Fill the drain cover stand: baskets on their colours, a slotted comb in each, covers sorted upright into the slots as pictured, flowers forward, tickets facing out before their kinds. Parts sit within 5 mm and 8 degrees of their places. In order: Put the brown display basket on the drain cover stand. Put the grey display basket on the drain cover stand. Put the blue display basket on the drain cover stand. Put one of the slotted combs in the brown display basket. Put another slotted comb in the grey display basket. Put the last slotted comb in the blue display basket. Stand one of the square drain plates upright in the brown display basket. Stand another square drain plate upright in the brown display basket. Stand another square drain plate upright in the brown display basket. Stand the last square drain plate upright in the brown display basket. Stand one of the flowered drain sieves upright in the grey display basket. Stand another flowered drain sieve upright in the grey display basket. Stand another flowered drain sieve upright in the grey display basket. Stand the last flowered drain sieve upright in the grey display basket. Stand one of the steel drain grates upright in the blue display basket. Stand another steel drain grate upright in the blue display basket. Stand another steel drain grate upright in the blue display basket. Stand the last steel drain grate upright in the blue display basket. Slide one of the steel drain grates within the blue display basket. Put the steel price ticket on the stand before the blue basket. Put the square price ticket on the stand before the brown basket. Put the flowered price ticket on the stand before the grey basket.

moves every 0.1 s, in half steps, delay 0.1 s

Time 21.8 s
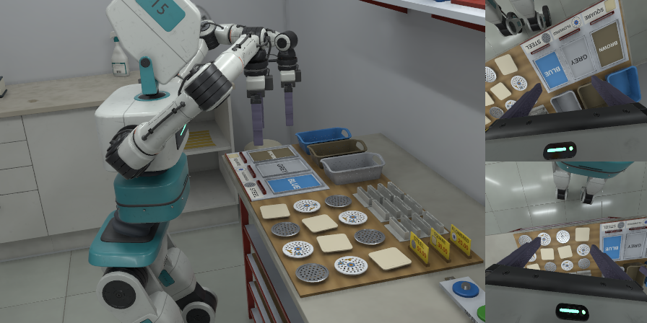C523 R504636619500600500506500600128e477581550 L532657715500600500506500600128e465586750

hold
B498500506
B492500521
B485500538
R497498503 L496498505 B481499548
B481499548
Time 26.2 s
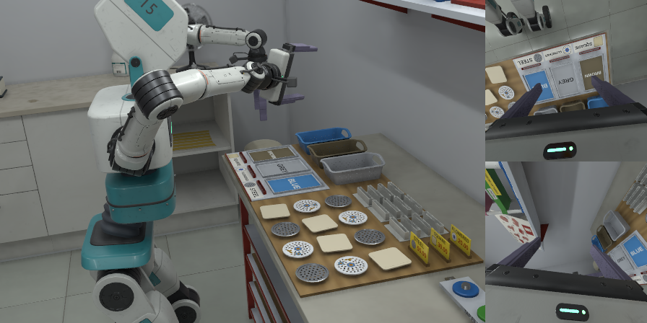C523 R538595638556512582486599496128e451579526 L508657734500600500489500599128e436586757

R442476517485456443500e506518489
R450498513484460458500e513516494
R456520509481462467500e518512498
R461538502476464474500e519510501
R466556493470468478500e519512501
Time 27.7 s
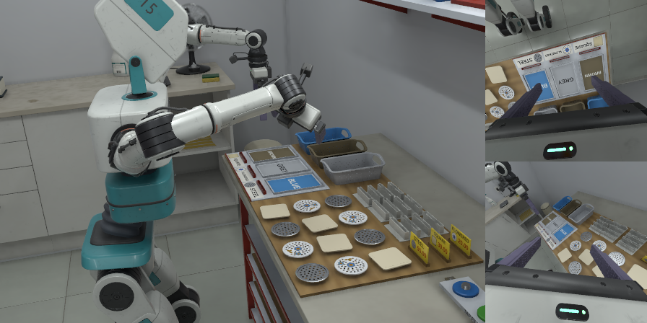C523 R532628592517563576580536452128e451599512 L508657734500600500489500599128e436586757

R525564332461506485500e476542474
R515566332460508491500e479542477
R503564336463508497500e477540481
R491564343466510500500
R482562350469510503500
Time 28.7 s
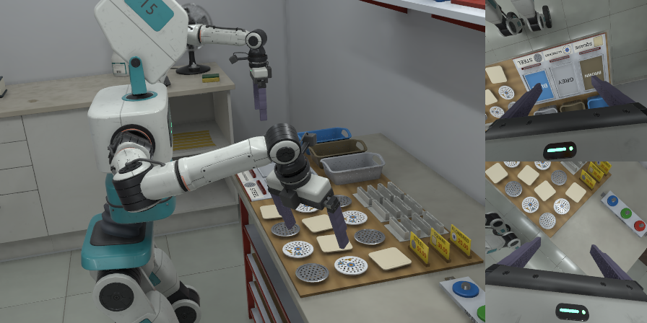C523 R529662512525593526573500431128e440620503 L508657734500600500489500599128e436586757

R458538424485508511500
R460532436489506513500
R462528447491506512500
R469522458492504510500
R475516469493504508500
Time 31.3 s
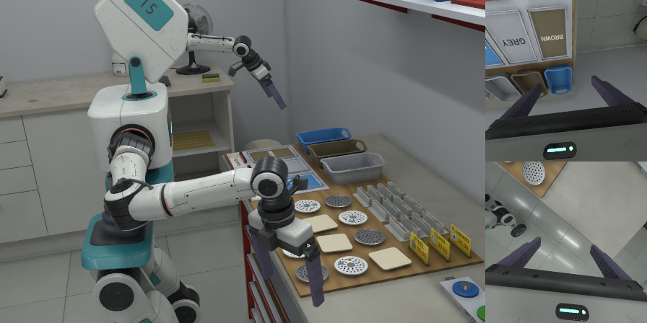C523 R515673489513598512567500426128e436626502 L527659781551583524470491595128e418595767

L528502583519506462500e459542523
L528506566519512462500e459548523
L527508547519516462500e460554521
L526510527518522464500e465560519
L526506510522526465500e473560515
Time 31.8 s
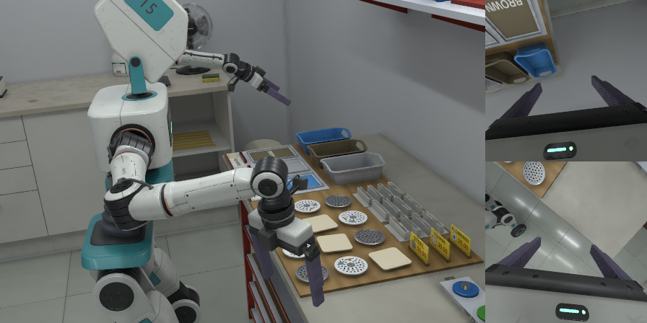C523 R515673489513598512567500426128e436626502 L534661797579556527478484596128e408609773

L523500500527528469500e476560512
L521496491529528475500e481562510
L522494481532528478500e493560508
L525500467533530481500e500556506
L530510456534532485500
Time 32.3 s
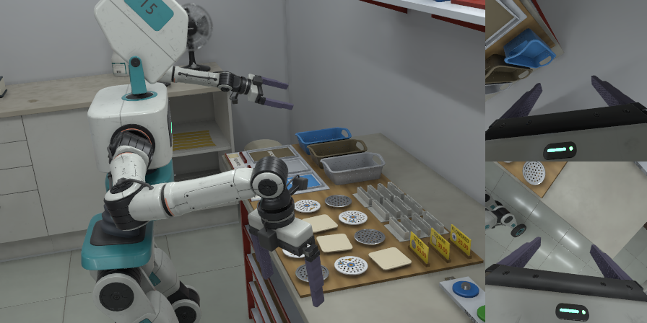C523 R515673489513598512567500426128e436626502 L541660793594529515498460592128e404624775

L530520449534530489500
L531528446533528491500
L537532437534530494500
L541534426536532495500
L546534408540538496500
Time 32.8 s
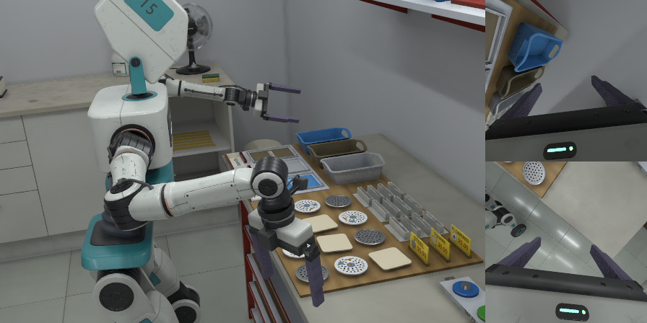C523 R515673489513598512567500426128e436626502 L550668777598520495518432571128e411636775

L541538402541538499500
L535536402543538499500
L531534401546540498500
L528534404548540499500
L525534411549538500500
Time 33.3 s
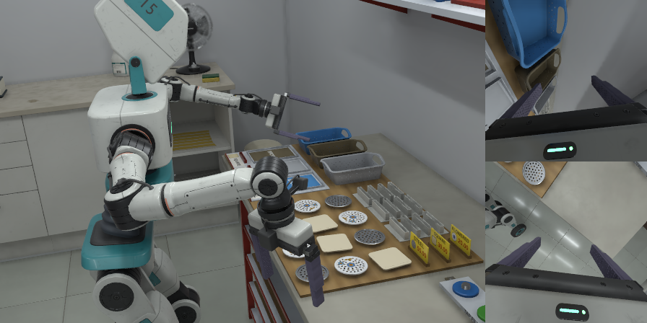C523 R515673489513598512567500426128e436626502 L561677750591528469536411527128e427639773

L522532421551538500500
L516532435553536501500
L513538449555534502500
L513526466555532502500
L510520485555528502500
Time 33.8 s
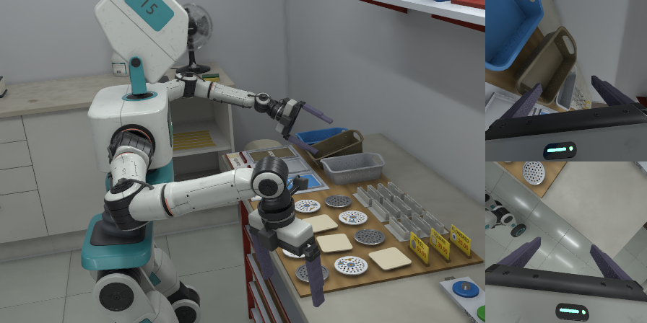C523 R515673489513598512567500426128e436626502 L566685734578548459537413468128e441633769

L510516502555526502500
L511510515555522502500
L512502526553518501500
L512494537549516500500e523456483
L511486545547514501500e519456484
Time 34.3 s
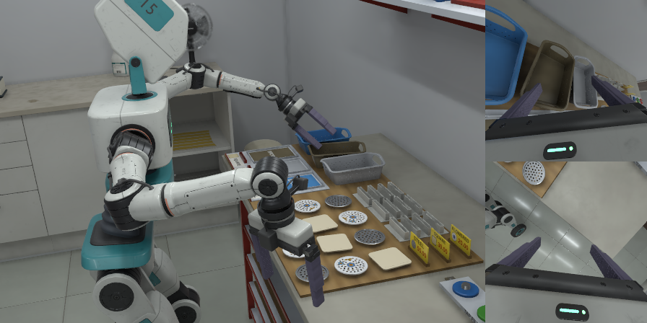C523 R515673489513598512567500426128e436626502 L568687739569567474527442423128e449623764

L511480549545510500500e516460485
L511478549540506500500e512462485
L509476550538504502500e512464485
L507474548534504500500e509466486
L507474543528504500500
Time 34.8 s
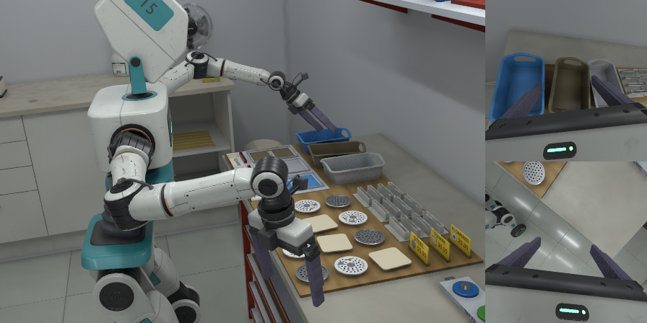C523 R515673489513598512567500426128e436626501 L571681752567574496522475406128e453613760

L505478538523502500500
L504482529519500501500
L503484520513500501500
L501490513508500501500
hold
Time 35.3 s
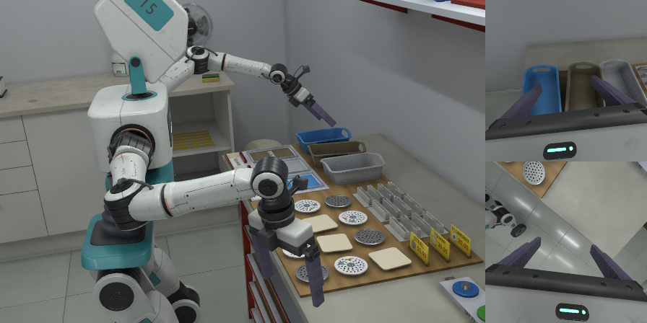C523 R515673489513598512567500426128e436626501 L571676759567574507521490403128e453609759

hold
L503504486501500503460
L508508467503500508460e519502484
L513524439508500514460e541514471
L518540415512498519500e562522451
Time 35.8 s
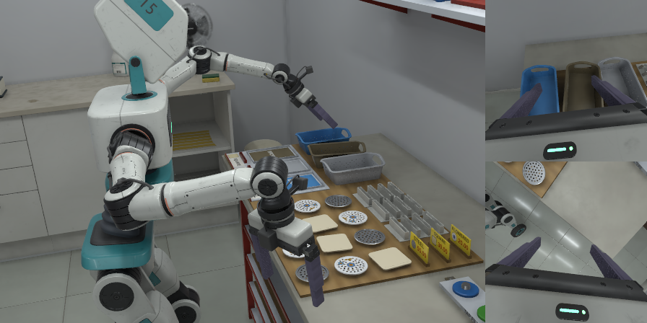C523 R515673489513598512567500426128e436626501 L573678752562578509521494402118e458610755

L521550401512498524460
L522552397512500524460
L518546415509500521460
L511538438507500515460
L506522468505500508467
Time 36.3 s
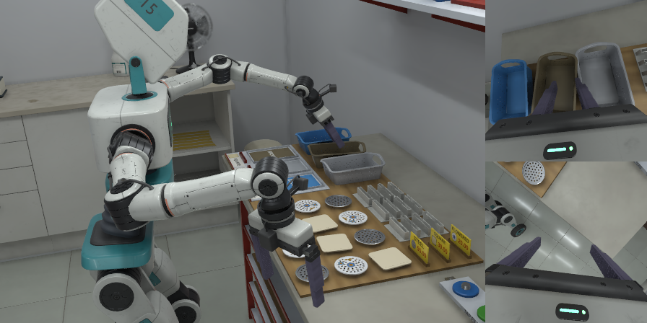C523 R515673489513598512567500426128e436626502 L578691729546587517521508403026e476616735

L502510488
hold
hold
hold
L499496513496502499500
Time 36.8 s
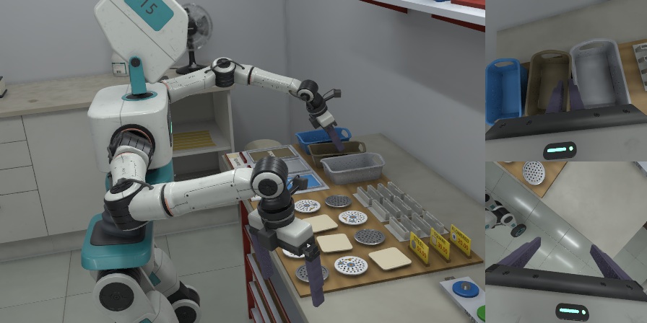C523 R515673489513598512567500426128e436626502 L579692728544588518521510403014e478616733

L498492527495506496500
L494492555490510492500
L490494577486512491500
L487498596483514489500
L488500600483516487500
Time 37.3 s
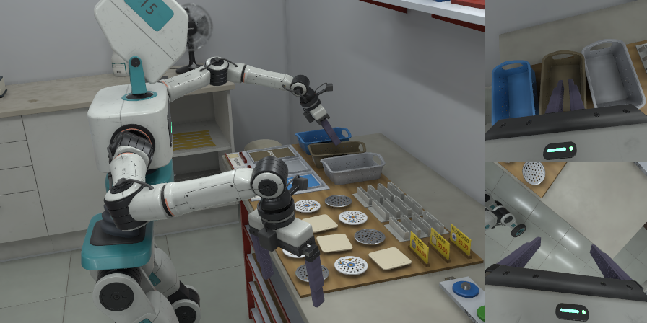C523 R515673489513598512567500426128e436626502 L577691744552585505512498401014e468619748

L489504586485514488500
L492506561490510492500
L496506533495506496500
L499504513
hold
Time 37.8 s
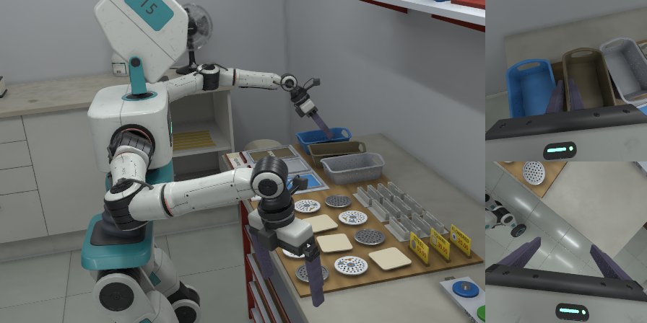C523 R515673489513598512567500426128e436626502 L574692758557582494504490401014e462626755

L501502498500500500500
hold
hold
hold
L499514497500502500500
L500532496
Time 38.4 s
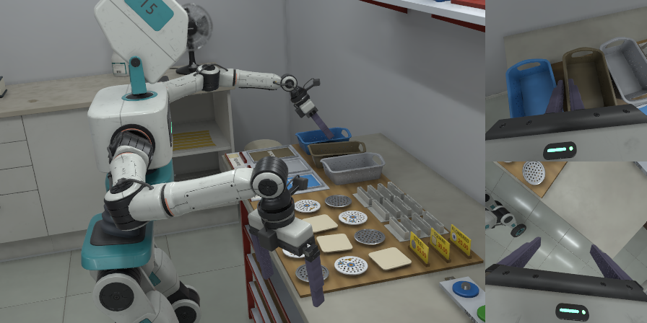C523 R515673489513598512567500426128e436626502 L575692758557582494504490401014e462626755

L500548496500502500500
L501548496500502500500
L501534498500502500500
L501516498
hold
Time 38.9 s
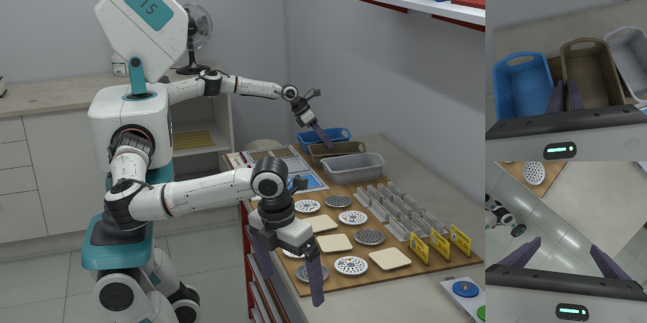C523 R515673489513598512567500426128e436626502 L575703757557582492502490401014e463631754

hold
L499500502500500500486
hold
hold
hold
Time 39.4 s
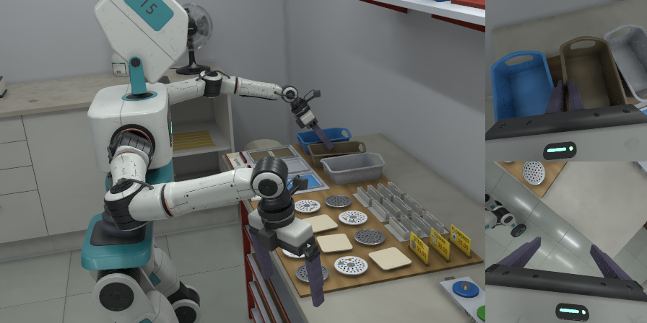C523 R515673489513598512567500426128e436626502 L575703757557582492502490401008e463631754

hold
hold
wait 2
L498484499
L497466501
L487436506500498500500
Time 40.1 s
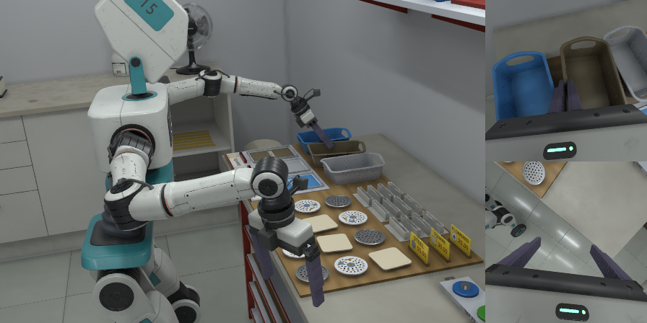C523 R515673489513598512567500426128e436626502 L574699757557582493502490401008e462629755

L469416514500496500500
L439416526500494500500e432446549
L409432538500492500500
L390452546497492501500
L383466549497492501500
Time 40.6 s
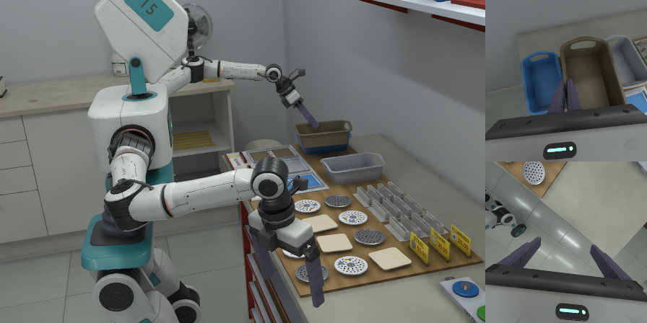C523 R515673489513598512567500426128e436626502 L556680765558581497508490401008e442619768

L380480551499492502500
L379490552499492502500
L379506552500492500500
L383526549500490500500
L400554543499490502500
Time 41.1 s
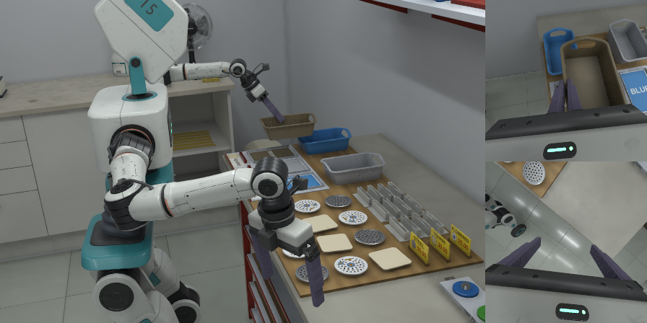C523 R515673489513598512567500426128e436626502 L523680778559581502516490402008e408628775

L423576535499492502500
L453580523
L479566511500496500500
L493542502
L498516499
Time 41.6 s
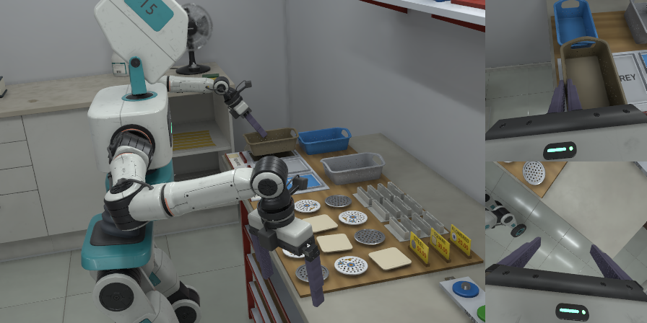C523 R515673489513598512567500426128e436626502 L511697783558581504521490403008e398632774

L500504500
hold
L500500500
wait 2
L503504499502500501500
L505510498
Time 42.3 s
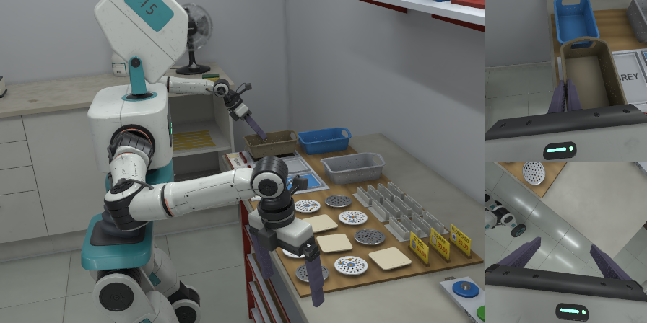C523 R515673489513598512567500426128e436626502 L512698783558581505521491403008e398632775

L505516498
L502518501
L500512500
L500506500500500500510
L500502500500500500506
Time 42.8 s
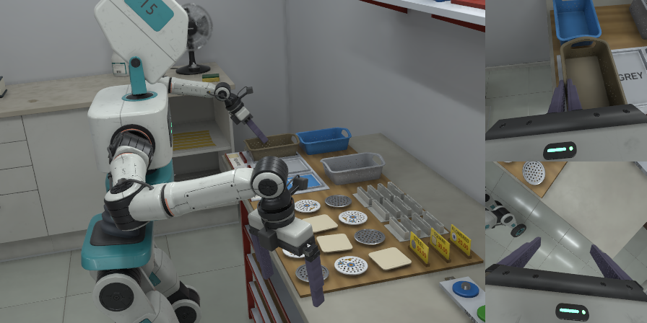C523 R515673489513598512567500426128e436626502 L512701783558582505521491403008e400632775

hold
hold
hold
hold
L499486502
L499472502
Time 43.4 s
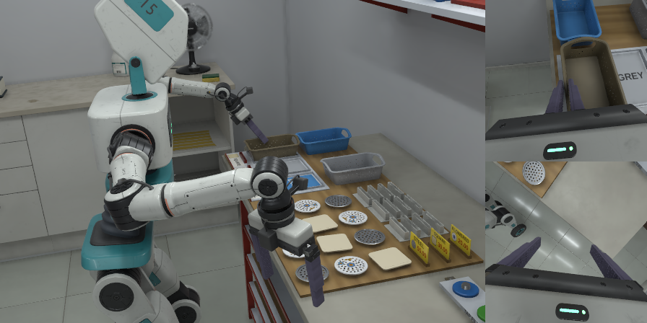C523 R515673489513598512567500426128e436626502 L512700783558582505521491403014e399632775

L499458502
L502454501
L512462485502502501500
L528476466
L549486439504500500500
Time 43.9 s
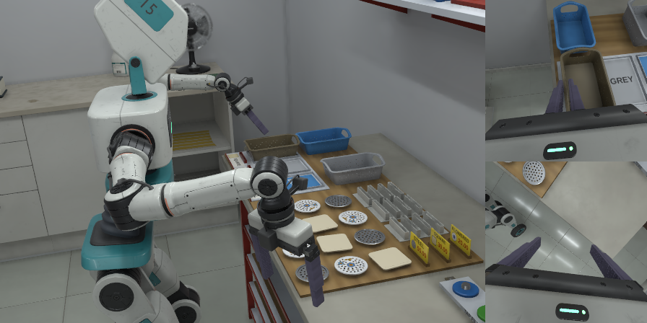C523 R515673489513598512567500426128e436626502 L515691780557582505520492402014e401631775

L565492420505498498500
Re501500498 L572494407506500496500e584466498
L575498404506500496500e598460490
L577496405506500496500
L575504400505500498500
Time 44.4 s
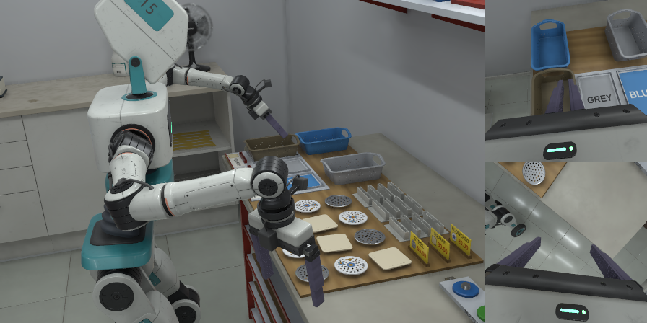C523 R515673489513598512567500426128e436626502 L535689756559580510521497402014e425622774

L576502403505500498500
L576502403505500498500
L576502403506500496500e606480442
L576502403506500496500
L576500403506500496500
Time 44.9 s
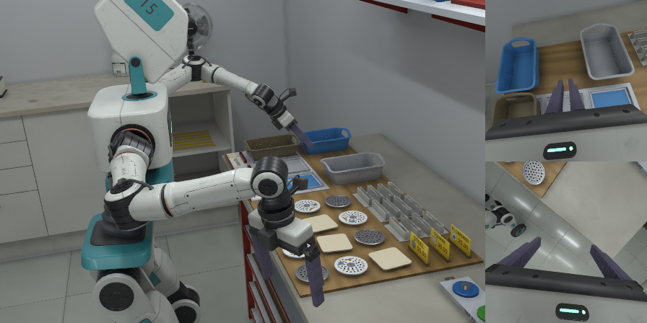C523 R515673489513598512567500426128e436626502 L556690729561578515521502402014e455617760

L576500403506500496500
L576502403505500498500
L576504403505500498500e577506399
L575504404506502496500e565508396
L569504409506502496500
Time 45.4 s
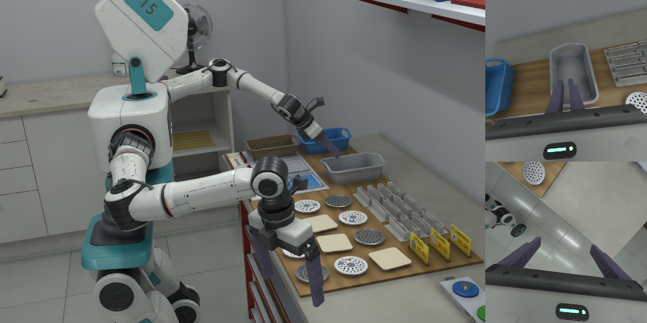C523 R515673489513598512567500426128e436626502 L577691703563576519521507403014e477619734

L556504427505500498500
L541504447503500497500
L523504473
L510502491501502498500
hold
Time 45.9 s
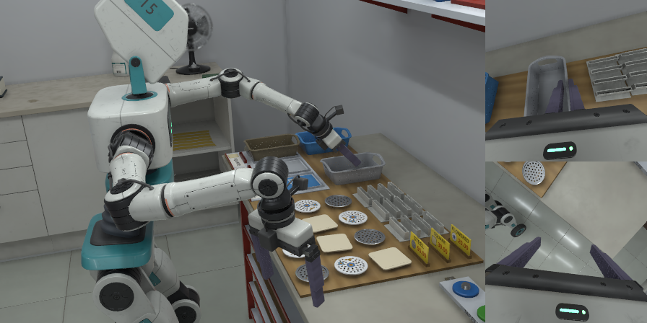C523 R515673489513598512567500426128e436626502 L587692691564574521521510403014e484623718

hold
hold
L501518503
L501534503
L500548504
L500548504500502500500
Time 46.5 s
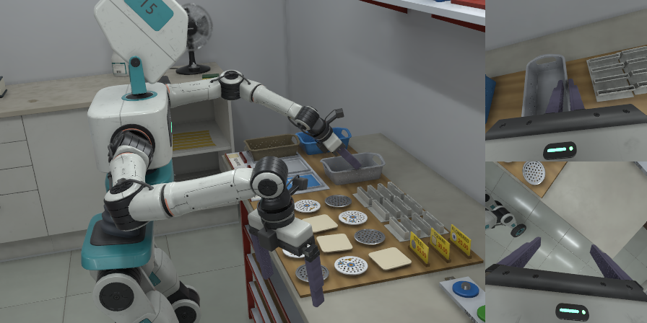C523 R515673489513598512567500426128e436626502 L587697691564574521521510403014e484627718

L499536504
L501516503
hold
hold
L498500499500500500486
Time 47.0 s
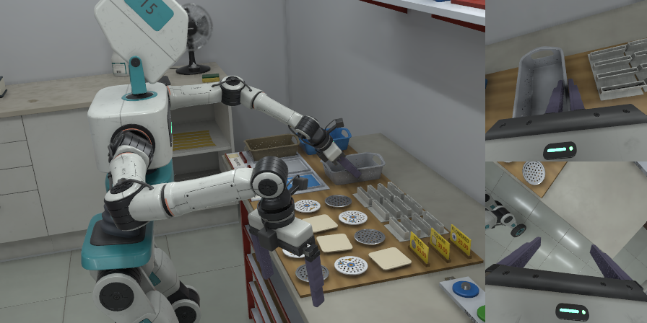C523 R515673489513598512567500426128e436626502 L587703692564574520520510402014e485629718

hold
hold
hold
hold
hold
L500484500
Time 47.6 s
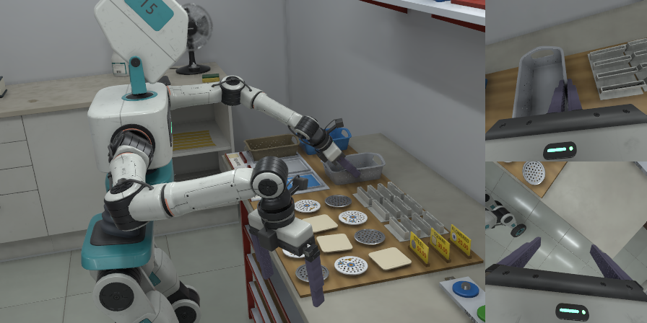C523 R515673489513598512567500426128e436626502 L587703692564574520520510402008e484629718

L499470502
L487466506
L470474512
L440480528
L410488540e464462583
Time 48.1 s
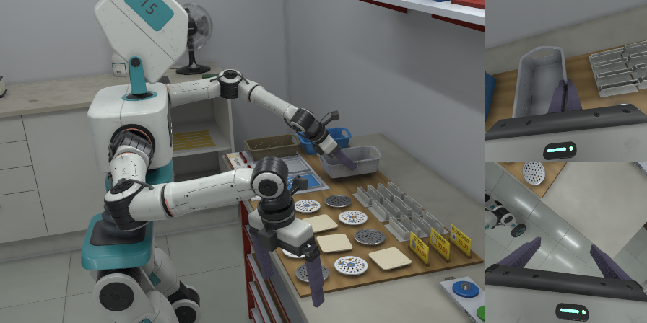C523 R515673489513598512567500426128e436626502 L580696695564574520520510402008e481623727

L392492549e453462589
L382498551
L378502552501498503500
L379504554
L381504553e429498574
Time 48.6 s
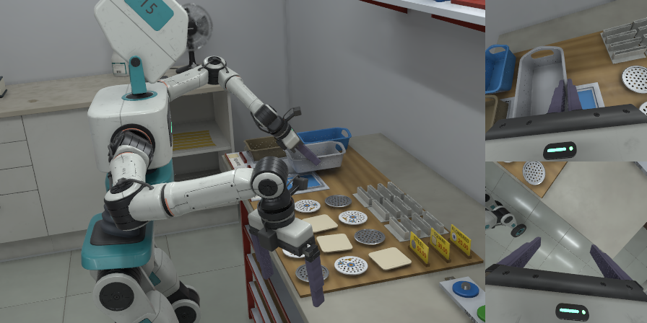C523 R515673489513598512567500426128e436626502 L548695708564574521520510403008e465617751

L386506551500498500500e425498568
L408508540e438504549
L431510529
L461508517
L486506508
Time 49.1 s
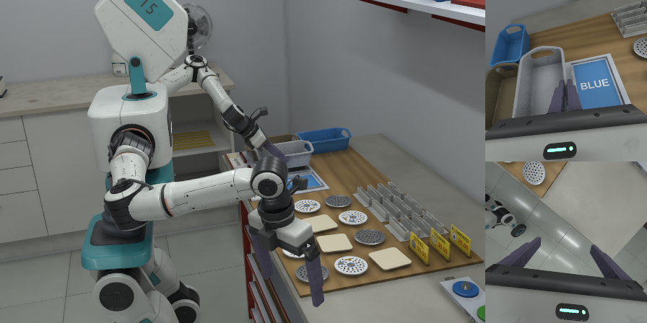C523 R515673489513598512567500426128e436626502 L526697717565573521521509403008e449619764

hold
hold
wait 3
L500506500
L500514500499500502500
L500520500
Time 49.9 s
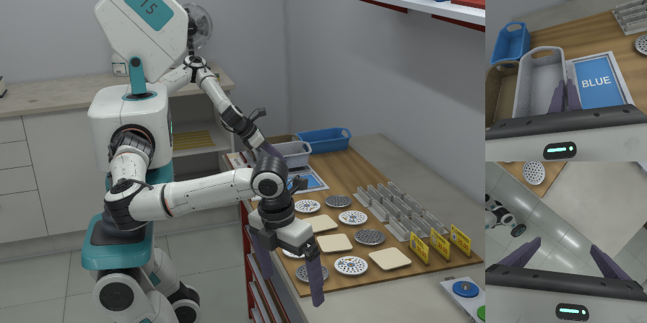C523 R515673489513598512567500426128e436626502 L526698717564574521521510403008e449619764

L500522500
L501516503
L501508503500500500510
L500504500500500500506
hold
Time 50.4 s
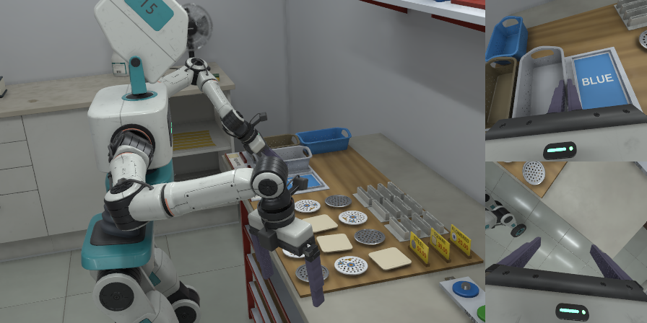C523 R515673489513598512567500426128e436626502 L526702717564574521521509403009e450621763

hold
hold
hold
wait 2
L501486498
L501470498
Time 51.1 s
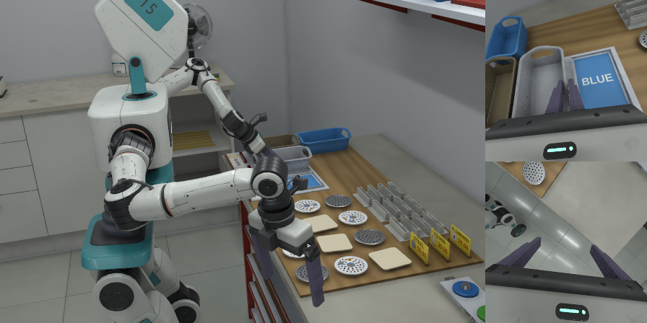C523 R515673489513598512567500426128e436626502 L526702717563574521521509403014e450621763

L499458497e494474498
L503452499e491472501
L518460515
L536472535
L559480559
